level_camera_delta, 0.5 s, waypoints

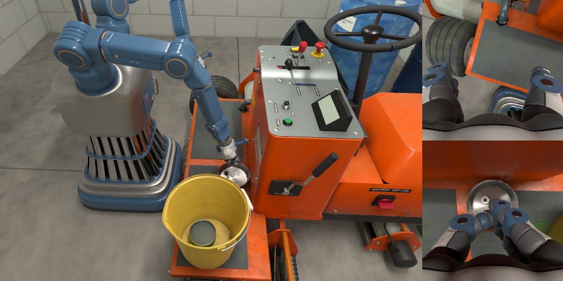R 106 929 800, 37 93 -3, -8 0 -100, 0, tips 0 -6 111, 17 4 117, -17 7 118. L -30 817 1309, 45 88 14, 29 0 -96, 115, tips 0 72 116, 15 -71 117, -15 -70 117. Camera 1073, 0 71 70, 100 0 0

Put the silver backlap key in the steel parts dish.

R509534502500500500501t500505496i493495497m508494497 L500500500t500500500i500500500m500500500
